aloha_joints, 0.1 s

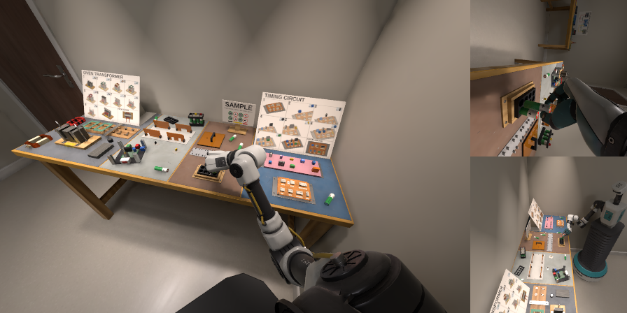R joints 18 16 124 39 -78 -77, 550 -217 93, 75 -16 -64, 21 98 0, 7, tips 16 31 124, 16 59 126, 7 45 63, -10 43 56, -22 42 51. Torso joints 286. Base. Head -30 38. Camera 107 -47 567, 63 -39 -67, -50 -87 4
[0.319, 0.273, 2.160, 0.683, -1.366, -1.352, 0.07, 0.016, 0.031, 0.124, 0.016, 0.059, 0.126, 0.007, 0.045, 0.063, -0.010, 0.043, 0.056, -0.022, 0.042, 0.051, 0.286, 0.000, 0.000, 0.000, -0.523, 0.664]

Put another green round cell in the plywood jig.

[0.339, 0.267, 2.141, 0.680, -1.397, -1.350, 0.00, 0.017, 0.038, 0.122, 0.017, 0.052, 0.124, 0.007, 0.045, 0.063, -0.011, 0.043, 0.056, -0.021, 0.041, 0.052, 0.286, 0.000, 0.000, 0.000, -0.522, 0.664]
